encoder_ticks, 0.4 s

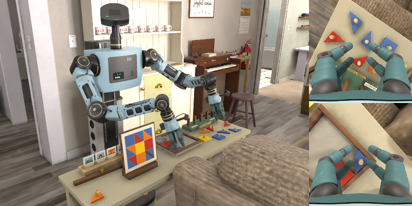R joints 42 9 -46 82 37 -84 90, 551 0 834, 26 27 -93, 71 -71 -1, 31, tips 19 -24 131, 19 23 131, -19 23 131, -19 -23 131. L joints 28 46 -22 101 -143 95 -39, 533 366 874, 31 18 -93, 50 -87 0, 31, tips 19 24 131, 19 -23 131, -19 -23 131, -19 23 131. Torso joints 680. Base. Camera 1298 -841 1407, -70 64 -31, 68 74 0
2531,2155,1521,2979,2467,1096,3074,31,19,-24,131,19,23,131,-19,23,131,-19,-23,131,2364,2577,1793,3199,417,3126,1608,31,19,24,131,19,-23,131,-19,-23,131,-19,23,131,680,0,0,2048

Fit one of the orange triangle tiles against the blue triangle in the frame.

2522,2212,1555,3150,2483,978,3180,31,19,-23,131,19,24,132,-19,23,131,-19,-23,131,2364,2577,1793,3200,417,3127,1609,30,19,23,131,19,-24,131,-19,-23,131,-19,23,131,679,0,0,2048
